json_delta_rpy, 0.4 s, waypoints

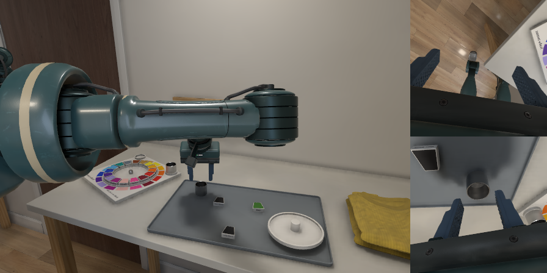R 391 -429 69, 31 -1 -95, 6 100 1, 48. L 499 161 222, 0 0 -100, 0 -100 0, 110. Base. Camera -356 -425 450, 95 -2 -32, -3 -100 -2

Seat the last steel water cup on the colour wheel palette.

{"right": {"position": {"x": 1.5, "y": -0.4, "z": -37.1}, "rotation": {"roll": 0.0, "pitch": 0.6, "yaw": -0.1}}, "left": {"position": {"x": 0.1, "y": 0.0, "z": 0.0}}, "base": {"forward": -0.1, "left": -0.1, "turn_left": 0.0}}
